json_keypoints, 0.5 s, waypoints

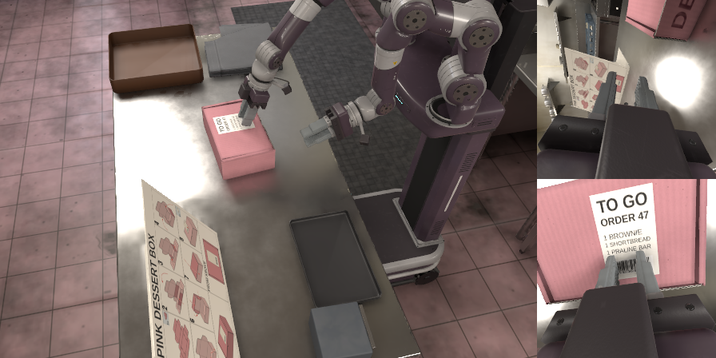R 597 -24 93, 35 3 -94, 10 -100 0, 27. L 456 155 150, 94 9 -34, -34 -3 -94, 29. Base. Camera 791 1061 1086, -16 -63 -76, -97 23 1
{"right": {"points": [555.4, -27.5, 205.6, 594.6, -0.4, 93.0, 599.1, -47.4, 93.1]}, "left": {"points": [343.5, 143.4, 191.0, 447.7, 154.0, 127.5, 464.1, 155.4, 173.5]}, "base": [0.0, 0.0, 0.000]}

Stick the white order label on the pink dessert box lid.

{"right": {"points": [546.4, -47.5, 248.1, 584.7, -19.6, 135.2, 589.4, -68.1, 135.3]}, "left": {"points": [344.8, 143.7, 190.5, 448.9, 154.2, 127.0, 465.4, 155.7, 173.0]}}
